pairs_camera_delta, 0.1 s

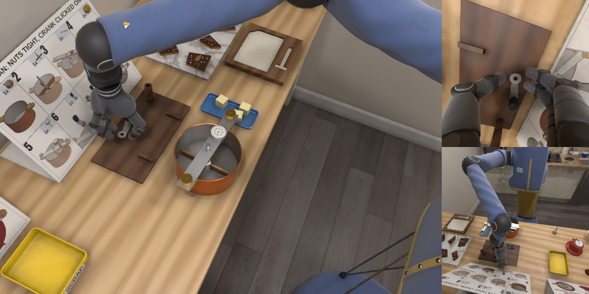R -275 -40 1039, -6 54 84, -98 -19 5, 38, tips 0 -31 176, 15 30 178, -15 30 178. Camera 901, 7 -54 -84

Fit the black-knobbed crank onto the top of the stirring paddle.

position x=+0 y=+2 z=+3 rotation rx=+0.0 ry=-0.1 rz=+0.0 grip=+1 thumb thumb_x=+0 thumb_y=+0 thumb_z=+0 index index_x=+0 index_y=+0 index_z=+0 middle middle_x=+0 middle_y=+0 middle_z=+0
